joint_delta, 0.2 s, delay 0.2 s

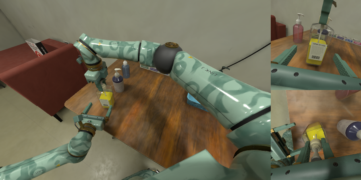R joints 98 1 -88 61 -128 110 147, 568 13 181, 0 0 -100, 84 -54 0, 31. L joints 54 40 -93 114 -31 -62 -64, 505 51 100, 88 -46 -13, -47 -88 -2, 104. Torso joints 272. Base. Head -20 48. Camera 168 -27 555, 63 -23 -74, -34 -94 0

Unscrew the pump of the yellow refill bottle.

R484498500495493489527494 L501500500500502501499500 B500500500 E501500
